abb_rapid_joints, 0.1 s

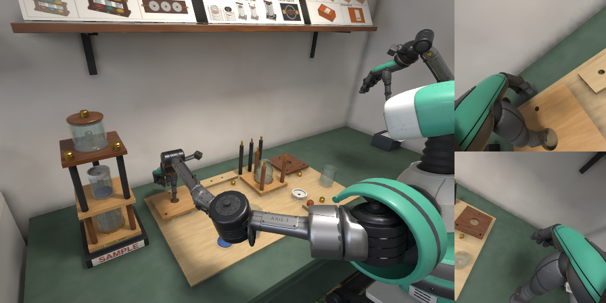R joints 132 71 -66 106 -93 111 -139, 438 -340 414, 0 0 -100, 98 -18 0, 96, tips 15 -12 123, 21 106 124, 4 106 125, -13 107 122, -28 104 102. L joints 86 42 -64 48 70 -55 2, 735 399 56, 0 0 -100, -100 0 0, 70, tips 15 -4 124, 24 -89 126, 6 -89 126, -10 -40 66, -21 -39 60. Torso joints 170. Base. Camera -79 665 660, 74 -48 -46, -54 -84 2
T_ROB_R: MoveAbsJ [132.0,71.4,-65.9,106.3,-92.9,110.9,-138.8], vmax, fine, tool0;
T_ROB_R: g_MoveTo 96.0;
T_ROB_R: Set_thumb [15.0,-12.0,123.1];
T_ROB_R: Set_index [21.1,105.6,124.2];
T_ROB_R: Set_middle [4.0,106.3,125.3];
T_ROB_R: Set_ring [-12.5,106.7,121.6];
T_ROB_R: Set_little [-28.1,104.4,102.2];
T_ROB_L: MoveAbsJ [86.3,42.3,-63.8,47.5,69.6,-55.5,2.3], vmax, fine, tool0;
T_ROB_L: g_MoveTo 69.6;
T_ROB_L: Set_thumb [14.9,-4.4,124.5];
T_ROB_L: Set_index [23.6,-89.1,125.9];
T_ROB_L: Set_middle [5.9,-88.9,125.8];
T_ROB_L: Set_ring [-9.6,-39.9,65.7];
T_ROB_L: Set_little [-21.5,-39.2,59.7];
Set_torso [169.7];
Set_base [0.0,0.0,0.0];

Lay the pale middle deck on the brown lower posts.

T_ROB_R: Set_thumb [14.9,-12.0,123.1];
T_ROB_L: MoveAbsJ [85.1,41.8,-63.7,46.7,69.5,-54.0,1.9], vmax, fine, tool0;
T_ROB_L: g_MoveTo 70.2;
T_ROB_L: Set_thumb [15.2,-3.8,124.4];
T_ROB_L: Set_index [23.5,-89.3,125.8];
T_ROB_L: Set_middle [5.9,-89.1,125.8];
T_ROB_L: Set_ring [-9.6,-39.9,65.8];
T_ROB_L: Set_little [-21.3,-39.2,59.7];
